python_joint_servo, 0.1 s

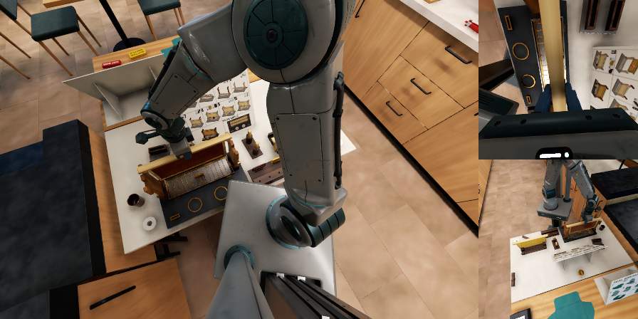R joints -41 24 29 120 -17 41 -42, 235 384 1031, 0 0 -100, 85 53 -1, 24. Torso joints 611. Base. Head 8 66. Camera -17 159 1599, 40 6 -91, 14 -99 0
arm.servo_j([-0.723, 0.410, 0.498, 2.090, -0.291, 0.713, -0.726])
arm.gripper.move(0.024)
torso.move(0.611)
base.move(0.000, 0.000, 0.000)
head.move(0.139, 1.150)

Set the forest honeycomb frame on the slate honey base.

arm.servo_j([-0.726, 0.414, 0.494, 2.097, -0.296, 0.703, -0.720])
arm.gripper.move(0.015)
head.move(0.137, 1.148)
